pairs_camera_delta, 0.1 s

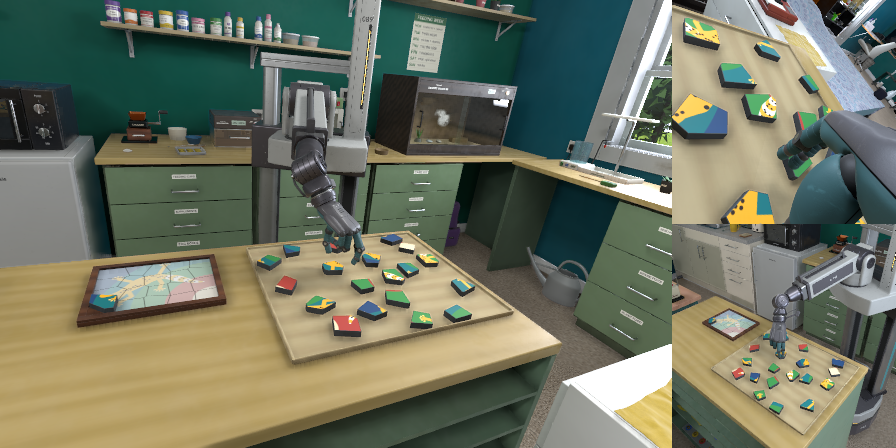R 16 75 943, -10 92 38, 85 28 -45, 64, tips 15 8 122, 24 87 123, 6 87 123, -9 31 78, -18 32 70. Base. Camera 490, 9 -92 -38

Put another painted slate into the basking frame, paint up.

position x=+33 y=-6 z=+23 rotation rx=+1.3 ry=-9.1 rz=-4.0 grip=+1 thumb thumb_x=+0 thumb_y=+0 thumb_z=+0 middle middle_x=+0 middle_y=+0 middle_z=+0 ring ring_x=+0 ring_y=+0 ring_z=+0 little little_x=+0 little_y=+0 little_z=-1 | base forward=+0 left=+0 turn_left=+0.0
